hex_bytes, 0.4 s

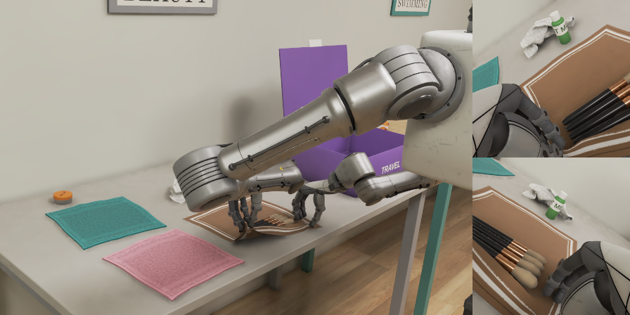R 247 648 1446, -13 99 2, -70 -10 71, 33, tips 14 26 134, 25 74 136, 6 75 135, -12 76 131. L 75 611 1312, 16 99 -5, 70 -15 -70, 0, tips 19 -49 132, 26 -59 136, 6 -58 134, -11 -54 132. Base. Camera 667, 2 31 95, 100 -7 0

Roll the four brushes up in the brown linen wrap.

8018077FF800800800EDF8148C97C77F677B7DB80079E7EA8007BE8017FF7FA803800800800FFF800800800800800800800800800800800800800800800
